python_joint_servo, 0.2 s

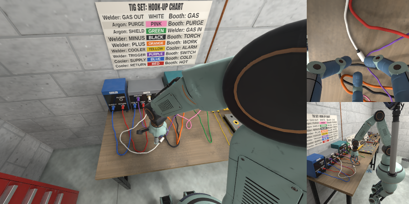R joints -24 11 127 -12 34 51, 337 135 109, 5 -5 -100, 95 -30 6, 25, tips 0 -21 147, 18 10 146, -18 10 147. Torso joints 283. Base. Head -8 46. Camera 51 199 685, 69 -10 -72, -14 -99 0
arm.servo_j([-0.415, 0.197, 2.223, -0.215, 0.592, 0.898])
arm.gripper.move(0.025)
arm.move_thumb(0.000, -0.021, 0.147)
arm.move_index(0.018, 0.010, 0.146)
arm.move_middle(-0.018, 0.010, 0.147)
torso.move(0.283)
base.move(0.000, 0.000, 0.000)
head.move(-0.138, 0.803)

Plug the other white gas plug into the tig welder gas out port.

arm.servo_j([-0.408, 0.271, 2.249, -0.240, 0.496, 0.930])
arm.move_index(0.018, 0.011, 0.147)
